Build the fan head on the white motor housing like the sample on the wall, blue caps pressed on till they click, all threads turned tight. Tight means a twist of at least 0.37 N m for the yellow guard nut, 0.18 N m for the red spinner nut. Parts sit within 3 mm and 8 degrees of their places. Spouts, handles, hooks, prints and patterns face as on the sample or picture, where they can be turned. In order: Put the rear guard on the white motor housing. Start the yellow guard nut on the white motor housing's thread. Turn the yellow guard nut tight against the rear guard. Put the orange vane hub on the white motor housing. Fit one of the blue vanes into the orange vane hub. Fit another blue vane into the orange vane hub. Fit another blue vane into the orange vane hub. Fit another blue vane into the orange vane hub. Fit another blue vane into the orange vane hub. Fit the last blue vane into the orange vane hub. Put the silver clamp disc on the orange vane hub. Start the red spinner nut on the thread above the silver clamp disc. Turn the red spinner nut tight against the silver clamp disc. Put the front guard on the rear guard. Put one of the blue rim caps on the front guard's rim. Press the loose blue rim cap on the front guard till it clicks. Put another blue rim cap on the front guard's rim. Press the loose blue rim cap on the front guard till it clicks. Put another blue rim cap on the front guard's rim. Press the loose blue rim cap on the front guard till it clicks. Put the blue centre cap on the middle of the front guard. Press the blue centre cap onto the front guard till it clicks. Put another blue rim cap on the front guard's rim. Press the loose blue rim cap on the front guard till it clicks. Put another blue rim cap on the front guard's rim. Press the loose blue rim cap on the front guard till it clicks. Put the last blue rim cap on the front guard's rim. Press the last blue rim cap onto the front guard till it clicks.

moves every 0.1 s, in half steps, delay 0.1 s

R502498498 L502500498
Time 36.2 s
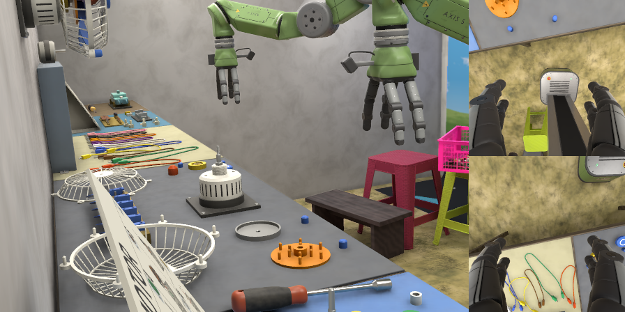C513 R494548667500600500514500401126t518426647i518574647m482574647r482426647e560495628 L571548492500600500487500599126t518574647i518426647m482426647r482574647e644512491

B503500501
B510501504
R503496496 B519503508
B529504512
B538505515
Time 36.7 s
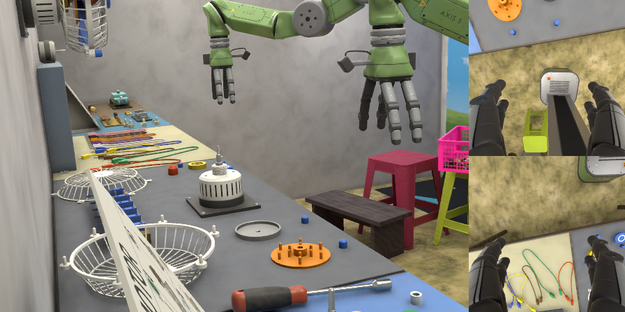C513 R488548663500600500515500401126t518426647i518574647m482574647r482426647e556495626 L568547490500600500485500599126t518574647i518426647m482426647r482574647e640512490

B546506518
B551508520
B555508521
B556508522
B555508522
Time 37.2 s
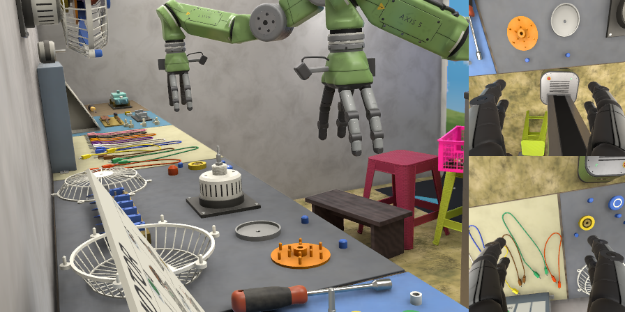C513 R455548644500600500522500402126t518426647i518574647m482574647r482426647e528495613 L546548477500600500478500598126t518574647i518426647m482426647r482574647e621512482

B553508521
B549507519
B544506518
B536505515
B528504511
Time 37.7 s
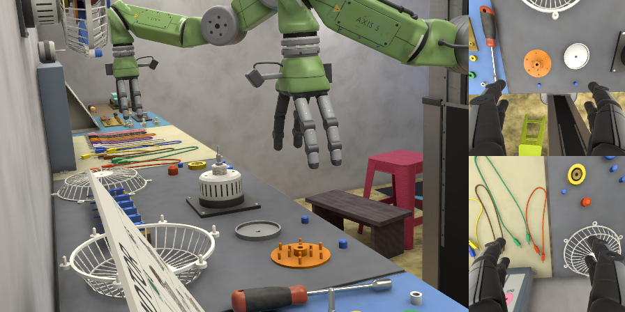C513 R424548622500600500529500404126t518426647i518574647m482574647r482426647e498495596 L526548461500600500472500596126t518574647i518426647m482426647r482574647e601512472

R508496501 B518502507
B508501504
hold
hold
hold
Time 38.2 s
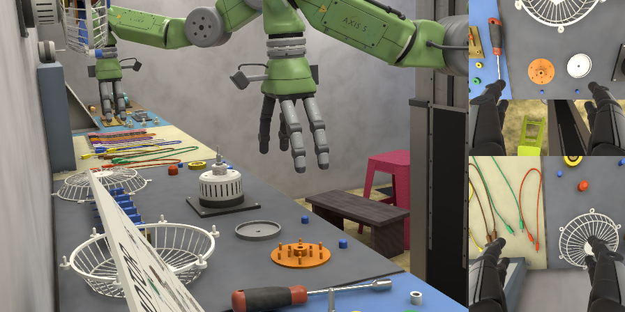C513 R417548617500600500530500405126t518426647i518574647m482574647r482426647e489495590 L522548458500600500470500595126t518574647i518426647m482426647r482574647e594512469

hold
hold
hold
hold
hold
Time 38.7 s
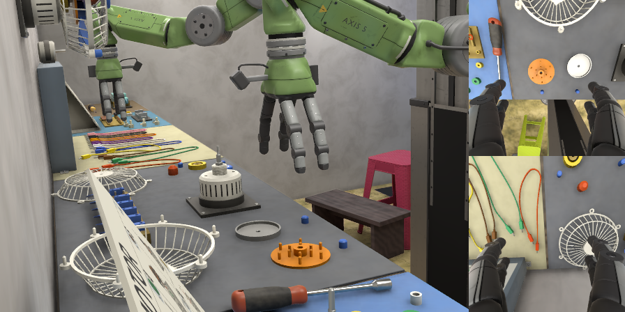C513 R416548616500600500530500405126t518426647i518574647m482574647r482426647e488495590 L522548457500600500470500595126t518574647i518426647m482426647r482574647e594512469

hold
R513496488500492500500t500505500i500495500m500495500r500505500 L499500496t500495500i500505500m500505500r500495500
R520498473500484500500t500510500i500490500m500490500r500510500 L495502492t500489500i500511500m500511500r500489500
R532500452500472500500t500512500i500489500m500489500r500511500 L490504488500498500500t500488500i500512500m500512500r500488500
R542498443500462500500t500510500i500489500m500489500r500511500 L488504487t500490500i500511500m500511500r500489500
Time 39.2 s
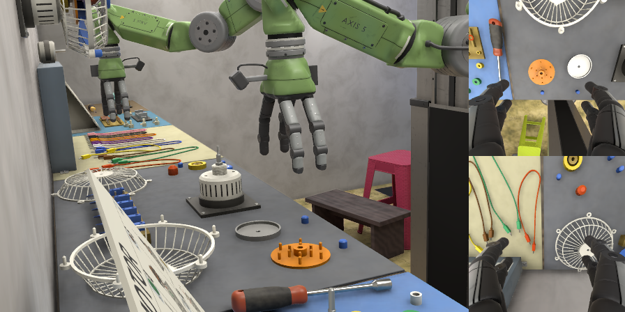C513 R419548613500600500537500407117t518433647i518566647m482566647r482434647e490499588 L521548457500600500470500595117t518566647i518434647m482434647r482566647e593512469

R541498445500464500500t500507500i500489500m500489500r500511500 L490502488t500493500i500511500m500511500r500489500
R534496455500472500500t500505500i500489500m500489500r500511500 L493502491t500495500i500511500m500511500r500489500
R526498463498476499500t500505500i500489500m500489500r500511500 L495502492t500495500i500511500m500511500r500489500
R526498465499476497500t500506500i500489500m500489500r500511500 L492502493500498500500t500494500i500511500m500511500r500489500
R527498461501474498500t500507500i500489500m500489500r500511500 L491502490t500493500i500511500m500511500r500489500
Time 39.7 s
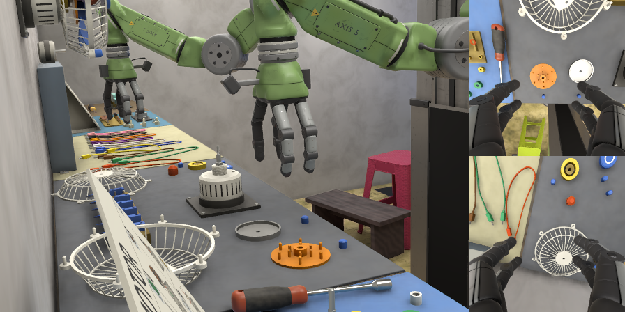C513 R427548602499600500561500421090t518444647i518550647m482550647r482450647e497512582 L518549454500600500469500595090t518555647i518450647m482450647r482550647e590512468

R535498445501464498500t500508500i500489500m500489500r500511500 L484504486500498500500t500492500i500511500m500511500r500489500
R546498425500454500500t500509500i500489500m500489500r500511500 L478508479499496502500t500491500i500512500m500512500r500488500
R555498414499448497500t500509500i500488500m500488500r500512500 L474510473t500491500i500512500m500512500r500488500
R559496409499444497500t500509500i500488500m500488500r500512500 L470510472501496503500t500491500i500512500m500512500r500488500
R558494406499442496500t500508500i500487500m500487500r500513500 L468510471t500491500i500512500m500512500r500488500
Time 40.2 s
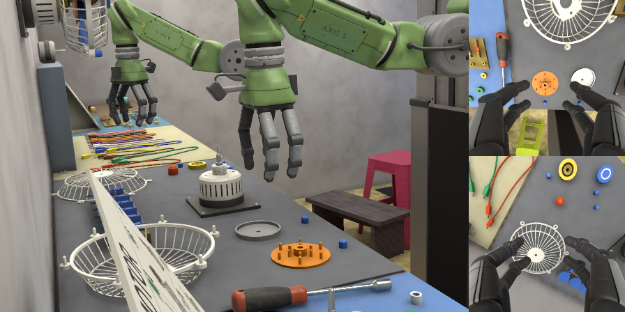C513 R436549585498600501586502448061t518457647i518534647m482534647r482466647e507516573 L512551450501600500466500594060t518543647i518466647m482466647r482534647e585511467

R557494404498442493500t500511500i500488500m500488500r500512500 L466512471499496502500t500488500i500511500m500511500r500489500
R552496404498442493500t500512500i500494500m500494500r500506500 L466510471499496502500t500488500i500506500m500506500r500494500
R551496406500442494500t500513499i500495499m500495499r500505499 L465510472499496502500t500487500i500505500m500505500r500495500
R548500405499442496500t500507499i500496499m500496499r500504499e547520466 L467510473499496502500t500497499i500505499m500505499r500495499e462496486
R546502404499442497500t500511497i500481494m500481494r500519494 L467510473499496502500t500488496i500519493m500519493r500481493
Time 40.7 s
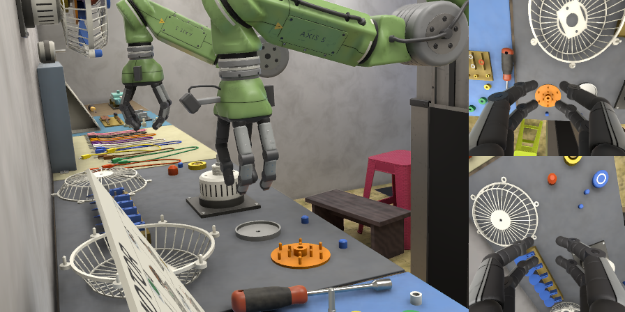C513 R449548561500600501600500498032t518474647i518522647m482522647r482478647e520514563 L503554443501600500463500593031t518525647i518478647m482478647r482522647e577506464

R544502403499442497500t500503500i500499500m500499500r500501500e536528471 L468510471499496502500t500496500i500501500m500501500r500499500e462502486
R539498404498444499500t500506499i500493498m500493498r500507498e532530471 L466506471499496502500t500492498i500508497m500508497r500492497e461500484
R540504402499442497500t500500502i500509503m500509503r500491503 L467510473500496500500t500501502i500491503m500491503r500509503
R536500402499442497500t500500501e515516469 L467506473499496502500e461492484
R534502402499442497500 L467508473499496502500
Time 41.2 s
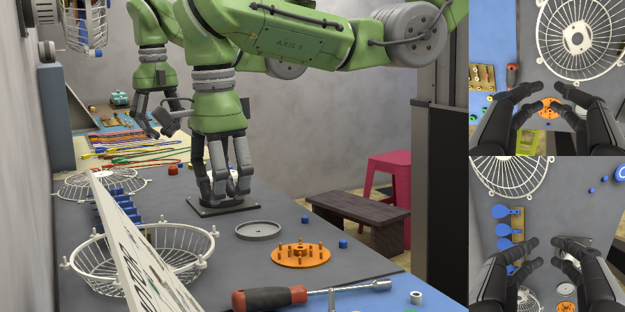C513 R460549535500600500588500548019t518480646i518516646m482516646r482484646e529515555 L494556436501600500460500592018t518519646i518485645m482485645r482515645e567506460

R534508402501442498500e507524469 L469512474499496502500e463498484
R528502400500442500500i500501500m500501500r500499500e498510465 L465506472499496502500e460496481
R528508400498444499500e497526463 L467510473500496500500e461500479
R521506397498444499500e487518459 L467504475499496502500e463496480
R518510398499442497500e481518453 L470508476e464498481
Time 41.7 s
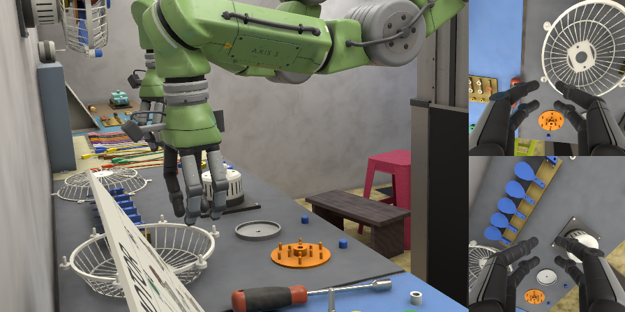C513 R467552510499600500553500585025t518480647i518520647m482520647r482480647e530517546 L485560428501600500456500590024t518521647i518480646m482480646r482520646e558504456

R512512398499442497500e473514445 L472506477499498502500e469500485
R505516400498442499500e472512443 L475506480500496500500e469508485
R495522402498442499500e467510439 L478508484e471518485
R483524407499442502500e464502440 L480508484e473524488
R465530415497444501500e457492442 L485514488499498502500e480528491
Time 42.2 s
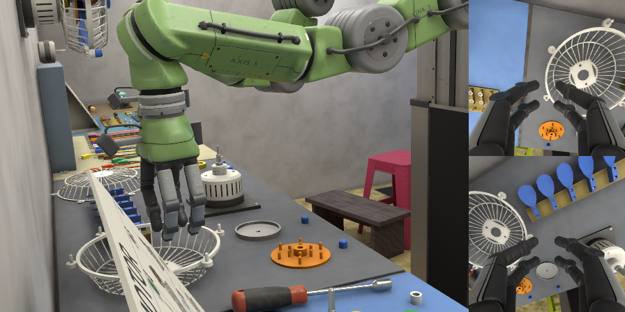C513 R468557483501600501504499600025t518480647i518520647m482520647r482480647e524520532 L478562423500600501454500589024t518521647i518480646m482480646r482520646e550506452

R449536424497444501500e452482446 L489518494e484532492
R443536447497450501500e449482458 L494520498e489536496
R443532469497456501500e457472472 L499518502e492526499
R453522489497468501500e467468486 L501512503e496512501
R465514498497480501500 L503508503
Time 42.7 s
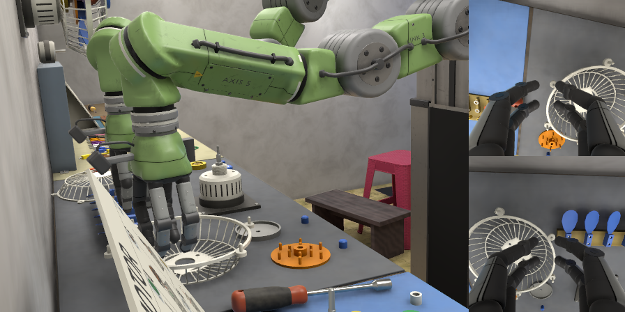C513 R455566468501600501460499592025t518480647i518520647m482520647r482480647e513516519 L476567421500600500454500589024t518521647i518480646m482480646r482520646e547514450

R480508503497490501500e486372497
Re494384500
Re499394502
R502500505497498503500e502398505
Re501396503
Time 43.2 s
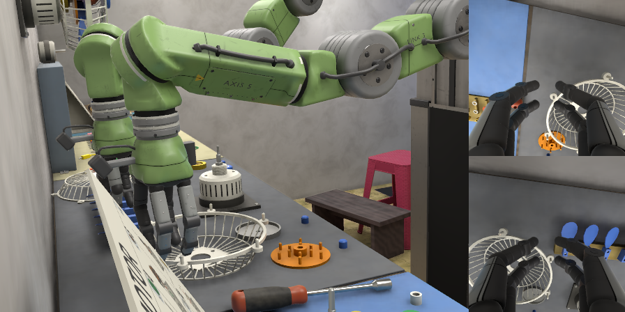C513 R451568467501600501454500589025t518480647i518520647m482520647r482480647e509510517 L476568421500600500454500589024t518521647i518480646m482480646r482520646e547514450

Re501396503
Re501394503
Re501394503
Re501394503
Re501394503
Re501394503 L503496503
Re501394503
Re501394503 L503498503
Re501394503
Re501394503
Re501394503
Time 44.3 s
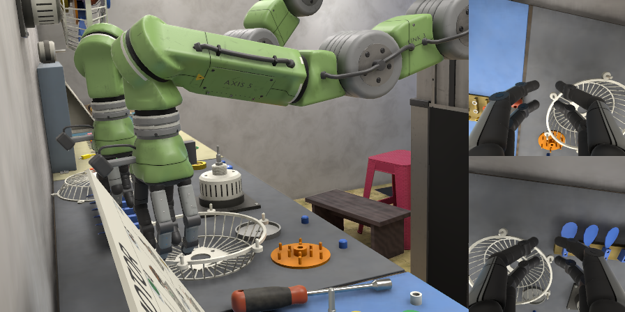C513 R451568467501600501454500589025t518480647i518520647m482520647r482480647e509511517 L476568421500600500454500589024t518521647i518480646m482480646r482520646e548514450

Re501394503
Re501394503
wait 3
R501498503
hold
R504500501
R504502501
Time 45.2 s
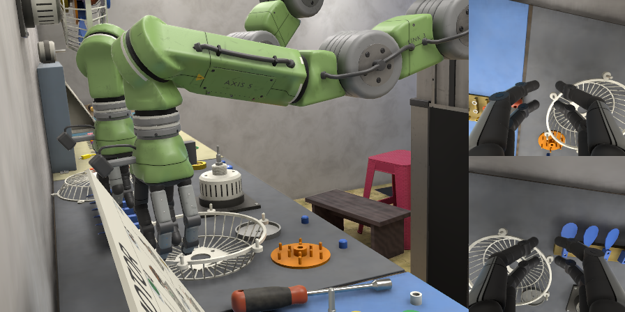C513 R451568468500600500453500588025t518480647i518520647m482520647r482480647e510512518 L476568421500600500454500589024t518521647i518480646m482480646r482520646e548514450

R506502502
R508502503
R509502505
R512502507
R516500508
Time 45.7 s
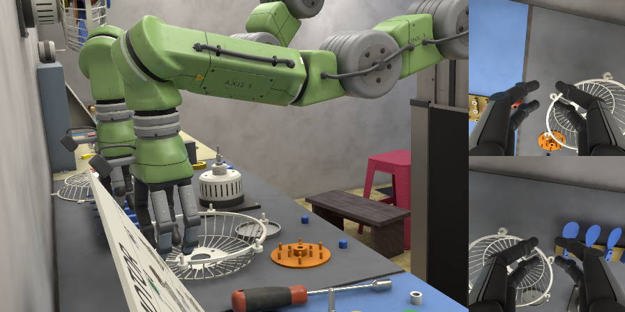C513 R452569467500600500453500588025t518480647i518520647m482520647r482480647e511513518 L476568421500600500454500589024t518521647i518480646m482480646r482520646e548514450

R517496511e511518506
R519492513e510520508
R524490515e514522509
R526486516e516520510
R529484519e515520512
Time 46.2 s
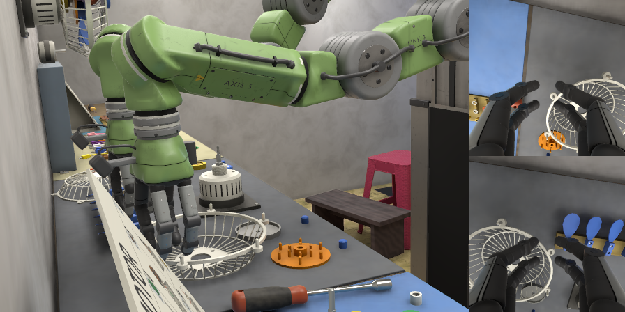C513 R456568470500600500453500588025t518480647i518520647m482520647r482480647e514518521 L476568421500600500454500589024t518521647i518480646m482480646r482520646e547515450

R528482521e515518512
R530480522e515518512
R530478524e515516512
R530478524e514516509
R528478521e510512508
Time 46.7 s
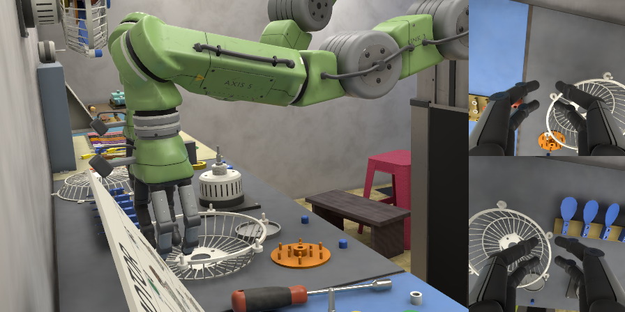C513 R464564474500600499453500588025t518480647i518520647m482520647r482480647e519524524 L476568421500600500454500589024t518521647i518480646m482480646r482520646e547514450

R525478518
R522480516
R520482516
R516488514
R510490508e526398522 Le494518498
